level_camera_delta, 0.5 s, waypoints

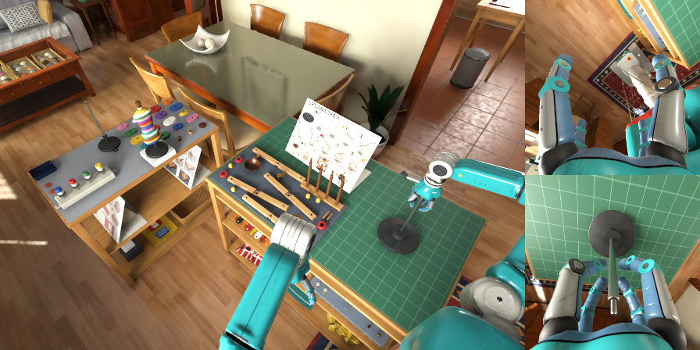R 553 895 625, 0 100 1, 98 -1 21, 28, tips 0 -21 123, 21 0 123, 0 20 123, -21 0 123. L 48 704 274, 0 100 0, 68 0 74, 126, tips 0 73 123, 73 0 123, 0 -73 123, -73 0 123. Base. Camera 1133, -2 76 65, 100 2 0

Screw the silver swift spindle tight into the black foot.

R501500499499379499500t500499500i500500500m500500500r499500500 L500500500 B500500500
